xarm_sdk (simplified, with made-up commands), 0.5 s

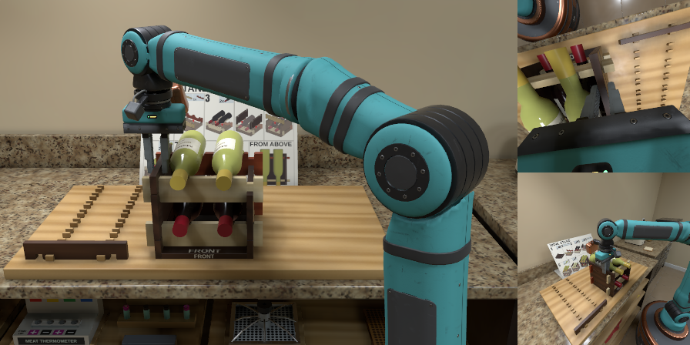R 542 353 1087, 1 0 -100, 18 98 0, 17. Camera -464 342 1450, 92 -17 -36, -19 -98 0
arm.set_servo_cartesian([541.6, 352.6, 1086.5, 179.8, 0.3, 169.5])
arm.set_gripper_position(130)

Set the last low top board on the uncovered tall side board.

arm.set_servo_cartesian([541.5, 385.4, 1116.7, 179.8, 0.2, 190.6])
